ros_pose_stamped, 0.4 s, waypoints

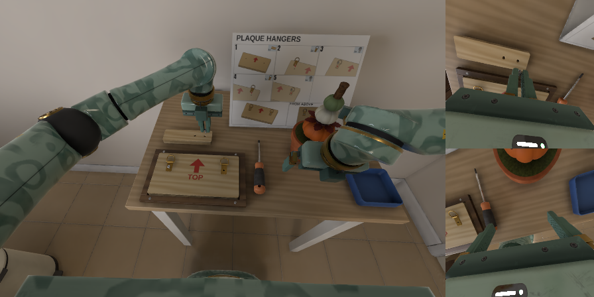R 374 -209 118, 29 -3 -96, -9 -100 0, 110. L 549 68 72, 1 1 -100, -3 -100 -1, 8. Base. Head 1 54. Camera 140 2 515, 59 1 -80, 2 -100 0
right_pose: {position: {x: 0.3741, y: -0.2092, z: 0.1180}, orientation: {x: 0.988, y: -0.046, z: 0.146, w: 0.008}}
right_gripper: {position: 0.1100}
left_pose: {position: {x: 0.5486, y: 0.0678, z: 0.0716}, orientation: {x: -1.000, y: 0.015, z: -0.007, w: 0.003}}
left_gripper: {position: 0.0080}
base: {forward: 0.0000, left: 0.0000, turn_left: 0.000}
head: {pan: 0.024, tilt: 0.935}

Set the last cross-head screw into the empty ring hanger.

right_pose: {position: {x: 0.3738, y: -0.2090, z: 0.1181}, orientation: {x: 0.988, y: -0.046, z: 0.146, w: 0.008}}
left_pose: {position: {x: 0.4563, y: 0.0211, z: 0.0749}, orientation: {x: -1.000, y: 0.015, z: -0.004, w: 0.004}}
left_gripper: {position: 0.0002}
base: {forward: 0.0001, left: 0.0000, turn_left: 0.000}
